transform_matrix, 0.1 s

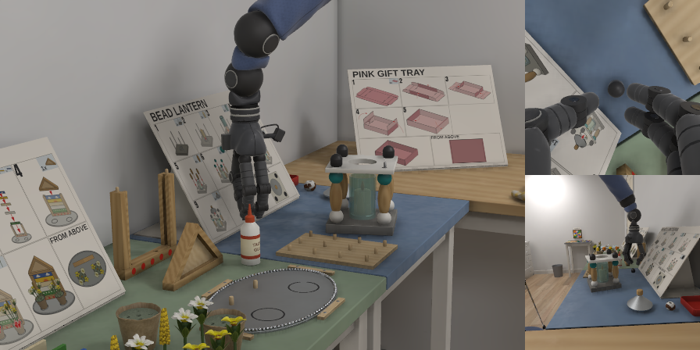R 779 -534 70, 0 0 -100, -36 93 1, 30, tips 0 -27 176, 15 26 178, -15 26 178. Base. Camera 729 1198 538, 1 -97 -23, -100 -1 -2
matrix: -0.934 -0.356 -0.005 0.779 -0.356 0.934 0.004 -0.534 0.003 0.006 -1.000 0.070; gripper: 0.030; thumb: 0.000 -0.027 0.176; index: 0.015 0.026 0.178; middle: -0.015 0.026 0.178
base: 0.000 0.000 0.000

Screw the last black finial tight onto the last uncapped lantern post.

matrix: -0.936 -0.353 0.000 0.779 -0.353 0.936 0.005 -0.533 -0.001 0.005 -1.000 0.066; thumb: 0.000 -0.026 0.176
